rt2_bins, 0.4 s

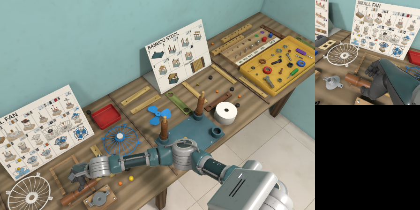R 597 256 102, -13 46 -88, 99 2 -14, 38, tips 14 21 124, 21 73 126, 4 74 126, -12 74 121, -27 76 109. Base. Camera 79 229 1181, 48 -37 -80, -61 -79 0

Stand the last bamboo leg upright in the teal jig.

0 128 130 104 130 129 126 154 128 128 128 128 128 128 128 128 128 128 128 128 128 128 128 128 128 128
